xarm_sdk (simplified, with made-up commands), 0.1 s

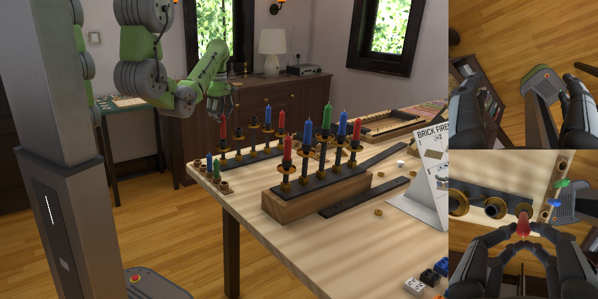R 463 -134 210, 0 0 -100, -99 16 0, 15, tips 18 -15 146, 18 16 145, -18 6 146, -18 -4 146. L 129 464 99, 0 0 -100, 70 -71 0, 126, tips 18 74 147, 18 -74 147, -18 -74 147, -18 74 147. Base. Camera -508 -865 599, 74 54 -40, 59 -81 -2
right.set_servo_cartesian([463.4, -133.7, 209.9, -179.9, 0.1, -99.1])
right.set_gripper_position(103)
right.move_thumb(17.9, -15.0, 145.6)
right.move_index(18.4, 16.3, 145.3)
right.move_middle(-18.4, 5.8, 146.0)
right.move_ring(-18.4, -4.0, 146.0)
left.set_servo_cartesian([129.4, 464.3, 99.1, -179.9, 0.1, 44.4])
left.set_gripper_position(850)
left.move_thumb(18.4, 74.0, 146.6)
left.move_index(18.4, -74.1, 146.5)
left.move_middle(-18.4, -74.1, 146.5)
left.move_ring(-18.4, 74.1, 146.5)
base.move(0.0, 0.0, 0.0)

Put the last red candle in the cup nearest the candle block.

right.set_servo_cartesian([462.4, -134.2, 206.4, -179.6, 0.1, -99.1])
right.set_gripper_position(4)
right.move_thumb(18.0, 2.9, 137.4)
right.move_index(18.4, -10.3, 132.3)
right.move_middle(-18.4, -22.0, 128.7)
right.move_ring(-18.4, 23.8, 127.8)
left.set_servo_cartesian([128.8, 464.4, 99.2, -179.9, 0.0, 44.4])
base.move(0.0, 0.1, 0.0)
